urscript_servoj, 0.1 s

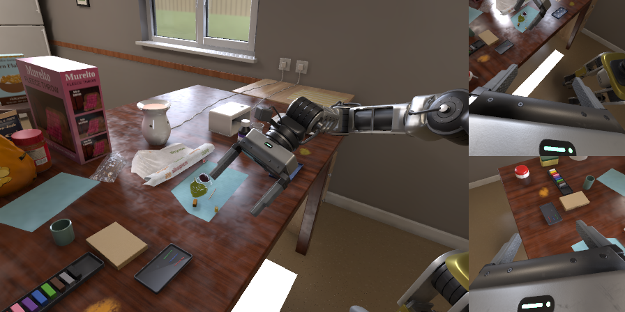R joints 21 67 -16 127 -123 59 12, 482 -260 140, 74 30 -61, 48 -86 16, 110. L joints 65 39 -36 101 -68 91 -47, 418 88 250, -12 -78 -62, -96 25 -12, 110. Torso joints 437. Camera 601 158 447, -23 -85 -47, -97 23 6
servoj([0.3648, 1.1637, -0.2808, 2.2181, -2.1479, 1.0229, 0.2014]) # right
rq_move(0) # right
servoj([1.1322, 0.6891, -0.6322, 1.7598, -1.1782, 1.5810, -0.8253]) # left
rq_move(0) # left
set_torso([0.437])

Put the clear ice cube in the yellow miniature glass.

servoj([0.5178, 0.9835, -0.4080, 2.0950, -2.2572, 1.1328, 0.2346]) # right
servoj([1.1319, 0.6891, -0.6320, 1.7582, -1.1776, 1.5815, -0.8267]) # left
